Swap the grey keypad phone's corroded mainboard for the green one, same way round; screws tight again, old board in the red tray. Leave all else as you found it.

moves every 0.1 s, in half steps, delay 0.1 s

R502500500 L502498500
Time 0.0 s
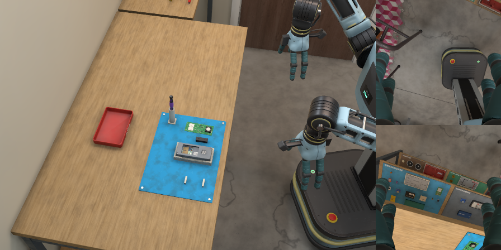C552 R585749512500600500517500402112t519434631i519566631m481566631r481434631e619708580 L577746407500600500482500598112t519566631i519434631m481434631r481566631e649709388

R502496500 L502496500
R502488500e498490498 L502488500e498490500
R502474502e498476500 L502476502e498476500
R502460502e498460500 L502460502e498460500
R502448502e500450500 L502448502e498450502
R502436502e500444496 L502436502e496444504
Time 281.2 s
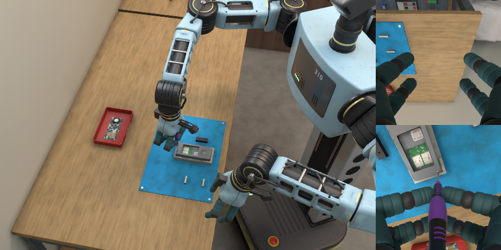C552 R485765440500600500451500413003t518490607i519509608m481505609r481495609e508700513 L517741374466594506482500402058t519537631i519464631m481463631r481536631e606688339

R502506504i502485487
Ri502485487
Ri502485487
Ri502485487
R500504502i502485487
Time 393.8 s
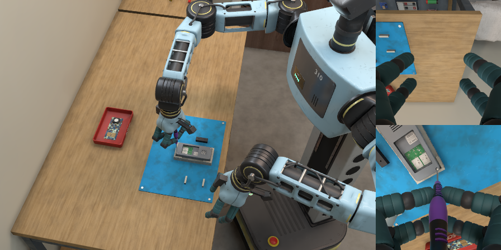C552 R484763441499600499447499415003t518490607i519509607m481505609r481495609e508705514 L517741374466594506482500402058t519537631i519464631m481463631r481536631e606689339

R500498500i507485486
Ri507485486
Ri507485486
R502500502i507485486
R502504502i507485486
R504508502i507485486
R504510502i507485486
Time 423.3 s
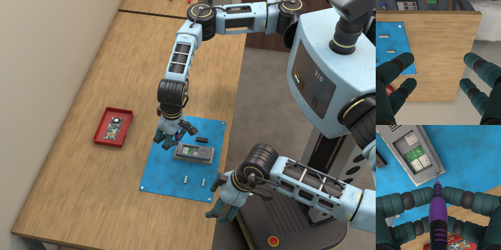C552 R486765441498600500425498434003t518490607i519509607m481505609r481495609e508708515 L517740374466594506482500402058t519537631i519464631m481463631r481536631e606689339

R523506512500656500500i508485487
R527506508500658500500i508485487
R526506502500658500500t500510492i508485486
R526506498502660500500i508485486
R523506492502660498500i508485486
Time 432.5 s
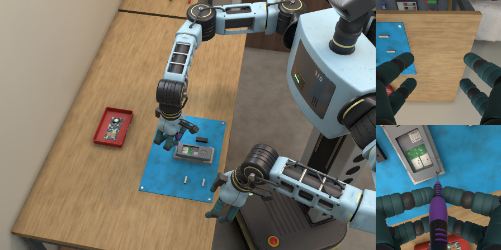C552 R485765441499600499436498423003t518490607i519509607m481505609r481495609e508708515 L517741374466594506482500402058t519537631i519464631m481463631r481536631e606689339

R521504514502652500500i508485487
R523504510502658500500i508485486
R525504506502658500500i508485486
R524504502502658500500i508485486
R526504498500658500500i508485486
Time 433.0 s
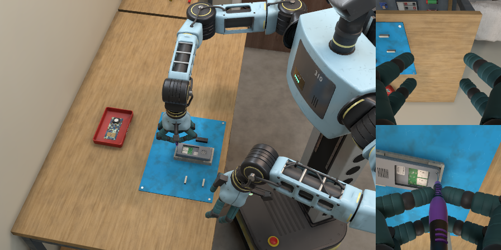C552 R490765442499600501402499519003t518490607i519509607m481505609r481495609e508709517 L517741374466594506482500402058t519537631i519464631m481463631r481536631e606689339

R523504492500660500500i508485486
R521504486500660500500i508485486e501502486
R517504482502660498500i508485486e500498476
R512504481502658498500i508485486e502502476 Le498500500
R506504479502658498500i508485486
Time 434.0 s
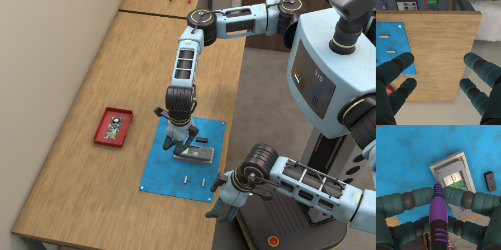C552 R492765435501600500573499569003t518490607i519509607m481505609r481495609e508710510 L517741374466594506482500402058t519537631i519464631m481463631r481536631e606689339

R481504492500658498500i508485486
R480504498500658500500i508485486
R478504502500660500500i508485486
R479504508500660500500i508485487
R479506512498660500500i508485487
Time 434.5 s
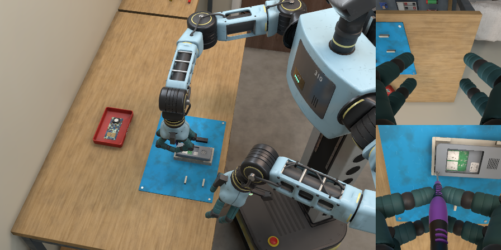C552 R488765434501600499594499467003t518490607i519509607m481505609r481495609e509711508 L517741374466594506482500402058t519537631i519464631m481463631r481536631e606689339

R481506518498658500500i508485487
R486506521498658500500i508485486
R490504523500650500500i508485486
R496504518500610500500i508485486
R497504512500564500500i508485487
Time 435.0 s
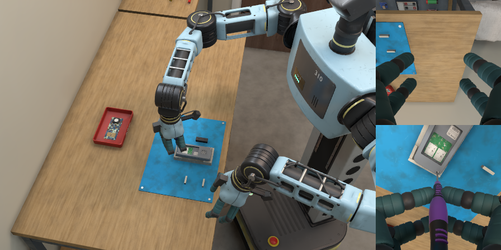C552 R485765437499600498520498402003t518490607i519509607m481505609r481495609e508712511 L517741374465594506482500402058t519537631i519464631m481463631r481536631e606689339

Ri508485487
Ri508485486
Ri508485486
Ri508485486
Ri508485486
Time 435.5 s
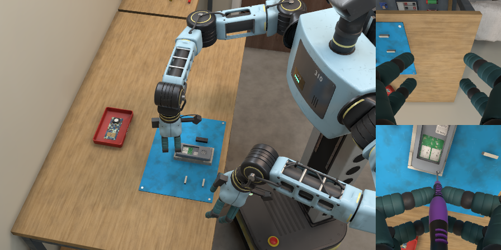C552 R484765438499600498509498400003t518490607i519509607m481505609r481495609e508712512 L517741374466594506482500402058t519537631i519464631m481463631r481536631e606689339

Ri508485486
R502504502i508485486
R502500502i508485486
R502498502i508485486
R504498502i508485486
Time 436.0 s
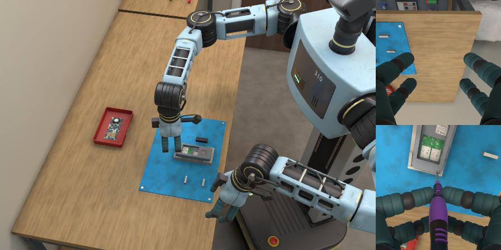C552 R484765438499600498509498400003t518490607i519509607m481505609r481495609e508712512 L517741374466594506482500402058t519537631i519464631m481463631r481536631e606689339

R508498501i508485486
R512498501i508485486
R512498499i508485486
R510494499i508485486
R508494499500494500500i508485486
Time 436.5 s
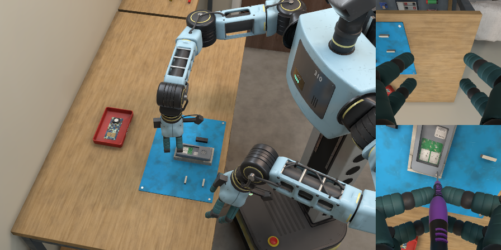C552 R486765437499600498509498400003t518490607i519509607m481505609r481495609e508712512 L517741374466594506482500402058t519537631i519464631m481463631r481536631e606689339

R506494499500482500500i508485486
R504496496500454500500i508485486
R505496490500414500500i508485486
R509496485500378500500i508485486
R513496485498358500500i508485486
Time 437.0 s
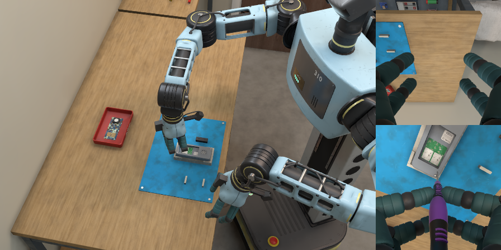C552 R487764435500600498546499411003t518490607i519509607m481505609r481495609e508711510 L517741374466594506482500402058t519537631i519464631m481463631r481536631e606689339

R515496487498348500500i508485486
R519498490498346500500i508485486
R520498496500346500500i508485486
R522498502500346502500i508485486
R523498506500346502500i508485486
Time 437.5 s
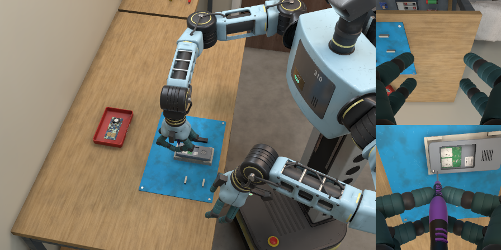C552 R490763433502600499600498497003t518490607i519509607m481505609r481495609e509711508 L517741374466594506482500402058t519537631i519464631m481463631r481536631e606689339

R521496510500346500500i508485486
R519496514500346500500i508485486
R516496519500346500500i508485486
R512498521500346500500i508485486
R508500525500346500500i508485486
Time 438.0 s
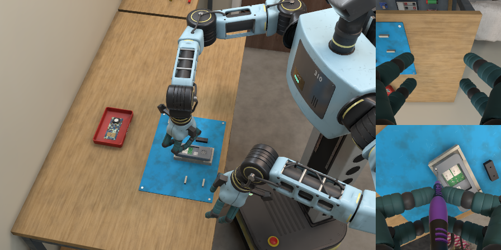C552 R494763436501600501551499586003t518490607i519509607m481505609r481495609e508710511 L517741374466594506482500402058t519537631i519464631m481463631r481536631e606689339

R502500526500346498500i508485486
R498500526500346498500i508485486
R494498525500346500500i508485486
R488498525498346500500i508485486
R484498522498346500500i508485486
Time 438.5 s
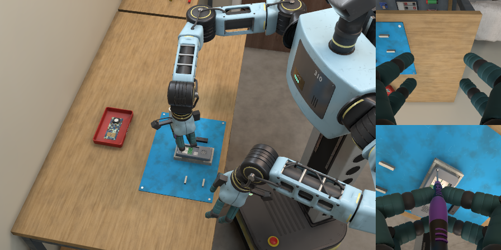C552 R493763440500600502449499586003t518490607i519509607m481505609r481495609e508709515 L517741374466594506482500402058t519537631i519464631m481463631r481536631e606689339

R481500518500346500500i508485486
R479500514500344500500i508485486
R477500508500344500500i508485486
R476498504500346500500i508485486
R478498498500346500500i508485486
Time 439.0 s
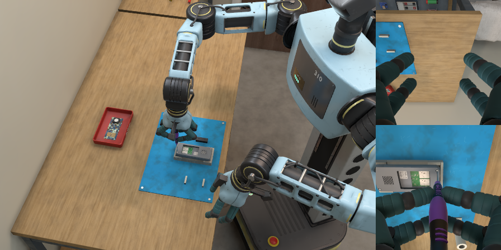C552 R488763443499600501400499496003t518490607i519509607m481505609r481495609e508708517 L517741374466594506482500402058t519537631i519464631m481463631r481536631e606689339

R479498494500346500500i508485486
R481498490498346500500i508485486
R487498489498366500500i508485486
R491500493498412502500i508485486
R498500496500456502500i508485486
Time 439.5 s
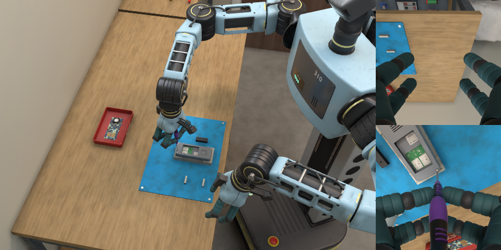C552 R485763440499600499447498415003t518490607i519509607m481505609r481495609e508708515 L517741374466594506482500402058t519537631i519464631m481463631r481536631e606689339

Ri508485486
R502498502500496500500i508485486
Ri508485486
Ri508485486
Ri508485486
R508500495i508485486
R515502487i508485486
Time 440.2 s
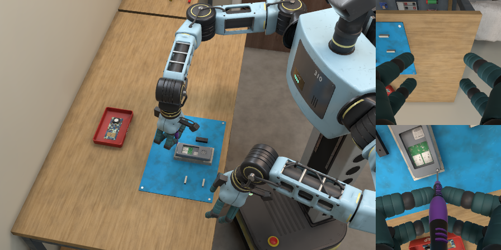C552 R485763440499600499453498412003t518490607i519509607m481505609r481495609e508708514 L517741374466594506482500402058t519537631i519464631m481463631r481536631e606689339

R519504482i508485486
R517508484i508485486
R511512491i508485486
R506514497i508485486
R504512504i508485486
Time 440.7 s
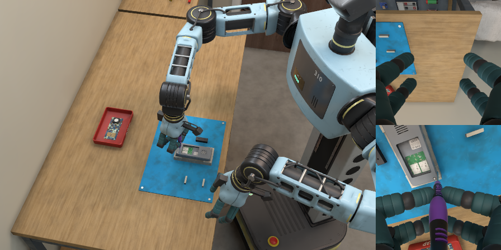C552 R487765437498600499452499412003t518490607i519509607m481505609r481495609e508709512 L517741374466594506482500402058t519537631i519464631m481463631r481536631e606689339

R503506506i508485486
R503502508i508485486
R503500508i508485486
Ri508485486
R503500506i508485486
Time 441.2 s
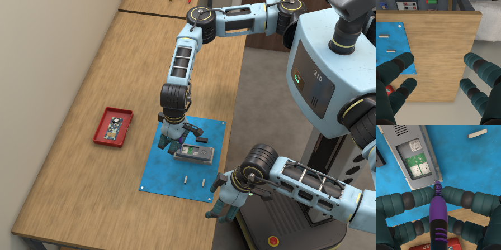C552 R488766438498600499452498412003t518490607i519509607m481505609r481495609e508709513 L517741374466594506482500402058t519537631i519464631m481463631r481536631e606689339

R503498506i508485486
Ri508485486
R500498504500498502500i508485486
Ri508485486
Ri508485486
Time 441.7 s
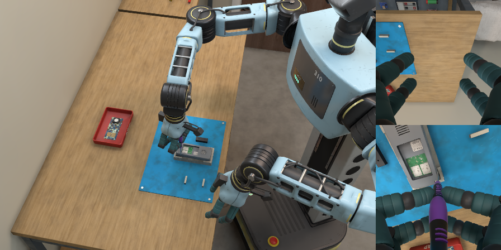C552 R488766438498600499453498412003t518490607i519509607m481505609r481495609e508709513 L517741374466594506482500402058t519537631i519464631m481463631r481536631e606689339

R502500502500500500500i508485486
Ri508485486
Ri508485486
R504494500i508485486
R507486493i508485486
R521480488500496500500i508485486
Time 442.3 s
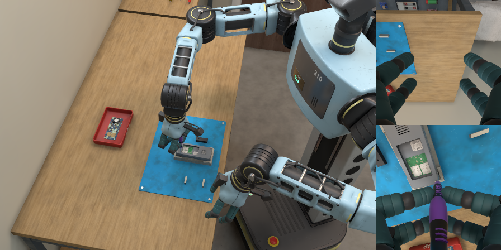C552 R488766438498600499453498412003t518490607i519509607m481505609r481495609e508709513 L517741374466594506482500402058t519537631i519464631m481463631r481536631e606689339

R543482484500486500500i508485486
R566488480500474500500i508485486
R586494478500462500500i508485486
R589500480500460500500i508485486
R579502483500464500500i508485486
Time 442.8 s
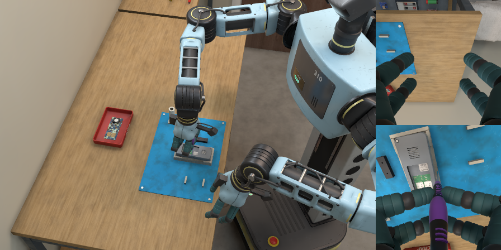C552 R500763434498600499469498405003t518490607i519509607m481505609r481495609e508708511 L517741374466594506482500402058t519537631i519464631m481463631r481536631e606689339

R559502489500474498500i508485486
R536500495500484498500i508485486
Ri508485486
Ri508485486
Ri508485486
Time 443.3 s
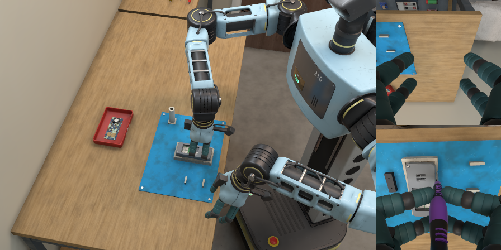C552 R508764432498600499481498402003t518490607i519509607m481505609r481495609e508708510 L517741374466594506482500402058t519537631i519464631m481463631r481536631e606689339

Rt500510493i508485486
Ri508485486
R500504502i508485486
R500508502i508485486
R500512502i508485486
R502510504i508485486
R503508506i508485486
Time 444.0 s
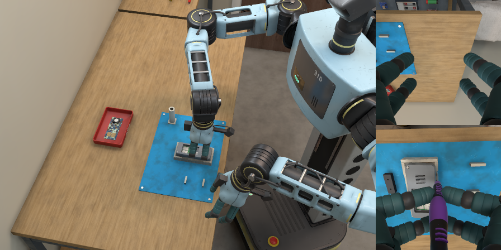C552 R508765432499600499481499402003t518490607i519509607m481505609r481495609e508709510 L517741374466594506482500402058t519537631i519464631m481463631r481536631e606689339

Ri508485486
R503502508i508485486
Ri508485486
Ri508485486
R501498506i508485486
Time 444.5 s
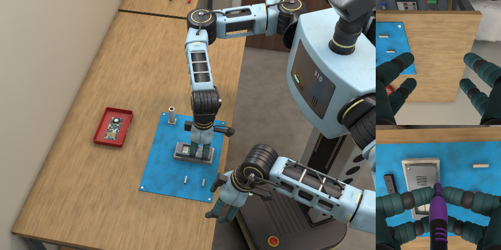C552 R508766433498600499481498402003t518490607i519509607m481505609r481495609e508710510 L517741374466594506482500402058t519537631i519464631m481463631r481536631e606689339

Ri508485486
Ri508485486
Ri508485486
Ri508485486
Ri508485486
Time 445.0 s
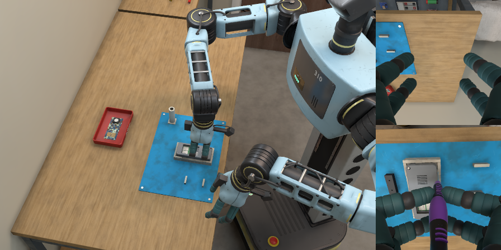C552 R508766433498600499481498402003t518490607i519509607m481505609r481495609e508709511 L517741374466594506482500402058t519537631i519464631m481463631r481536631e606689339

Ri508485486
Ri508485486
Ri508485486
Ri508485486
Ri508485486
Ri508485486
Ri508485486
Ri508485486
Ri508485486
Ri508485486
Ri508485486
Ri508485486
R502494504i508485486
R503484506i508485486
R507480515500498500500i508485486
R513482537500496500500i508485486
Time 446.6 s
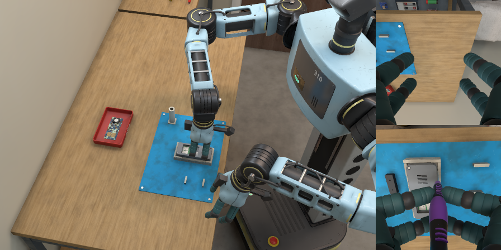C552 R508765433498600499481498402003t518490607i519509607m481505609r481495609e508709511 L517741374466594506482500402058t519537631i519464631m481463631r481536631e606689339

R519488553500492500500i508485486
R519494559500492500500i508485486
R516496549500492500500i508485486
R511498531i508485486
Ri508485486
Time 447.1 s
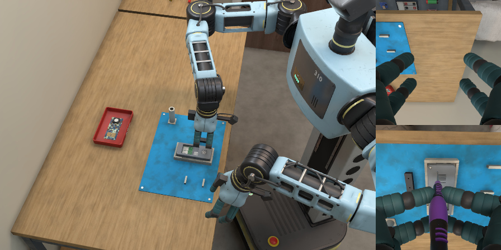C552 R511763442498600498485498401003t518490607i519509607m481505609r481495609e508708520 L517740374466594506482500402058t519537631i519464631m481463631r481536631e606689339

R503500506i508485486
Ri508485486
Ri508485486
Ri508485486
R502502502i508485486
R502506504i508485486
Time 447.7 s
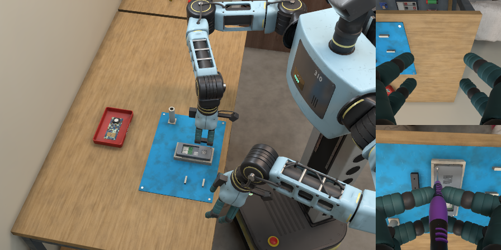C552 R511763443498600499486498401003t518490607i519509607m481505609r481495609e508708521 L517741374466594506482500402058t519537631i519464631m481463631r481536631e606689339

R502510504i508485486
R502510504i508485486
R502508502i508485486
R502506502i508485486
R502506502i508485486
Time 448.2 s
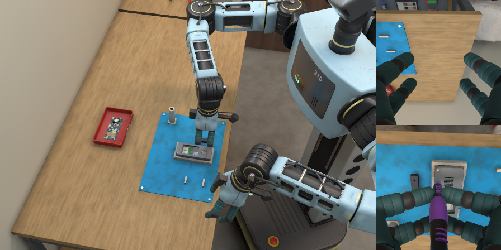C552 R511765444498600499486498401003t518490607i519509607m481505609r481495609e508709521 L517741374466594506482500402058t519537631i519464631m481463631r481536631e606689339

R502508502i508485486
Ri508485486
Ri508485486
Ri508485486
Ri508485486
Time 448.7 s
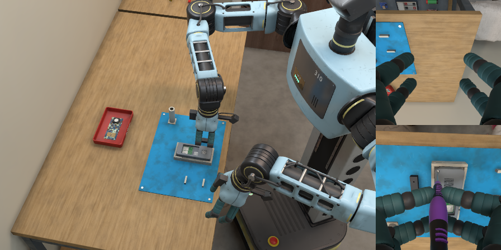C552 R511766444498600498486498401003t518490607i519509607m481505609r481495609e508709521 L517741374466594506482500402058t519537631i519464631m481463631r481536631e606689339

Rt499510492i508485486
Ri508485486
Ri508485486
Ri508485486
Ri508485486
Ri508485486
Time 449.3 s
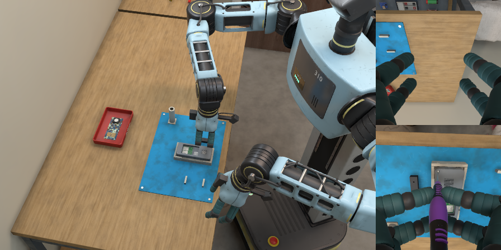C552 R511766443499600498486498401003t518490607i519509607m481505609r481495609e508710521 L517741374466594506482500402058t519537631i519464631m481463631r481536631e606689339

Ri508485486
Ri508485486
Ri508485486
Ri508485486
Ri508485486
R500500502i508485486
R500496502i508485486
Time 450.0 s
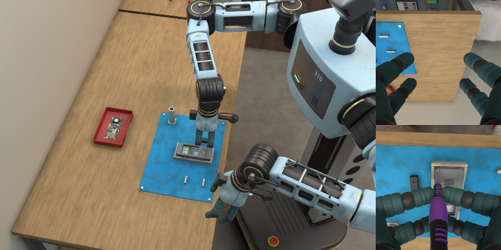C552 R511766443499600498486498401003t518490607i519509607m481505609r481495609e508710521 L517741374466594506482500402058t519537631i519464631m481463631r481536631e606689339

Ri508485486
Ri508485486
R502500502i508485486
R502504502i508485486
R502506502i508485486
Ri508485486
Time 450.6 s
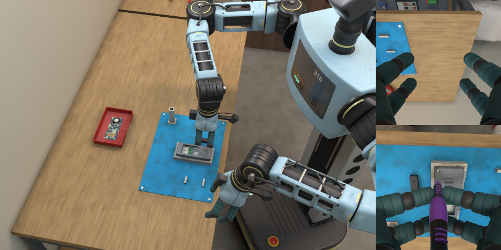C552 R511766443498600498486498401003t518490607i519509607m481505609r481495609e508709521 L517740374466594506482500402058t519537631i519464631m481463631r481536631e606689339

Ri508485486
Ri508485486
Ri508485486
Rt500510492i508485486
Ri508485486
R500500502i508485486
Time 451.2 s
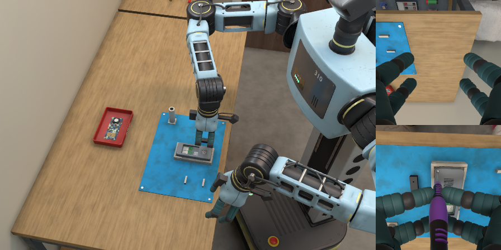C552 R511766443498600498486498401003t518490607i519509607m481505609r481495609e508710521 L517741374466594506482500402058t519537631i519464631m481463631r481536631e606689339

R500496502i508485486
Ri508485486
Ri508485486
R502502502i508485486
R502506502i508485486
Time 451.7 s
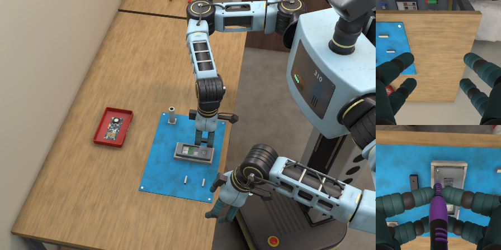C552 R511765443498600499486498401003t518490607i519509607m481505609r481495609e508709521 L517741374466594506482500402058t519537631i519464631m481463631r481536631e606689339

Ri508485486
Ri508485486
Ri508485486
Ri508485486
Ri508485486
Ri508485486
Ri508485486
Ri508485486
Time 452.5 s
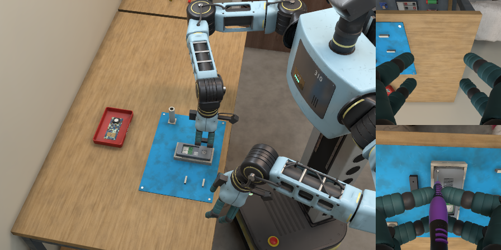C552 R511766443498600498486498401003t518490607i519509607m481505609r481495609e508710521 L517741374466594506482500402058t519537631i519464631m481463631r481536631e606689339

R502502502i508485486
R502496502i508485486
Ri508485486
Ri508485486
R502500502i508485486e500494496
R502504502i508485486
R502506502i508485486
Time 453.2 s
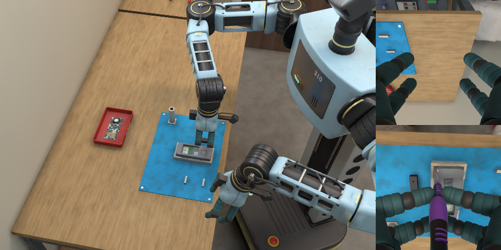C552 R511766443498600499486498401003t518490607i519509607m481505609r481495609e508709521 L517741374466594506482500402058t519537631i519464631m481463631r481536631e606689339

Ri508485486
R500504504i508485486
Ri508485486
Ri508485486
Ri508485486
R502504504500512500500i508485486
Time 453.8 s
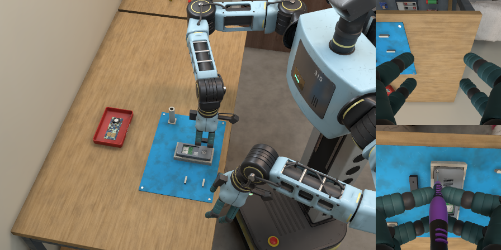C552 R511766443498600498486498401003t518490607i519509607m481505609r481495609e508709521 L517741374466594506482500402058t519537631i519464631m481463631r481536631e606689339

R505504512502554500500i508485486
R508504517502600500500i508485486
R512504521502636500500i508485486
R516504521500652500500i508485486
R520504518500658500500i508485486
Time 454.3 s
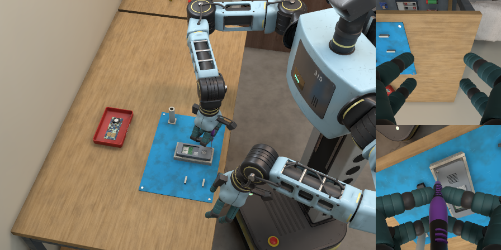C552 R513766446498600500430499429003t518490607i519509607m481505609r481495609e508709522 L517741374466594506482500402058t519537631i519464631m481463631r481536631e606689339

R521504514500658500500i508485486
R525504510502658500500i508485486
R524504504502658500500i508485486
R526504498502660500500i508485486
R524504494502660500500i508485486e499504486
